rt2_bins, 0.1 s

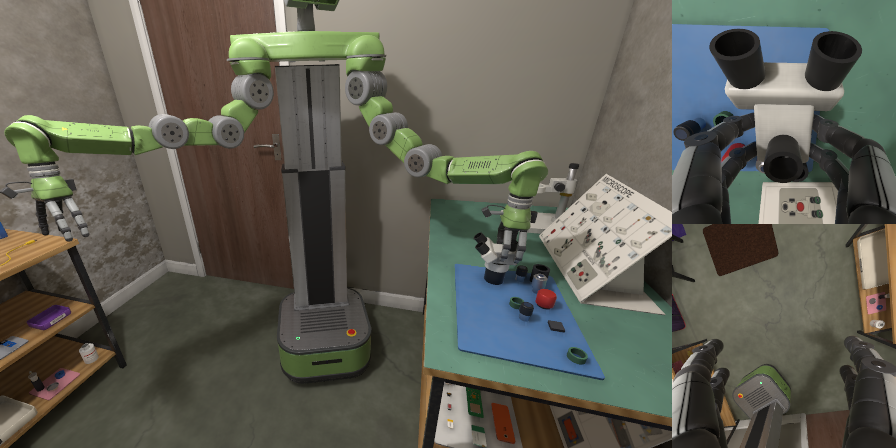R 432 -697 997, 15 2 -99, -58 -81 -10, 126, tips 18 -74 147, 18 74 147, -18 74 147, -18 -74 147. L 518 543 869, 0 0 -100, -91 41 0, 49, tips 19 31 146, 18 -33 146, -18 -33 146, -18 32 146. Base. Camera 1266 -38 1348, -90 9 -42, 11 99 -3

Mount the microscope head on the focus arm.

0 128 128 128 128 128 128 0 128 128 128 128 128 128 128 128 128 128 128 128 127 128 129 128 128 128 185 128 128 128 128 128 128 128 128 128 128 128 128 128 128 128
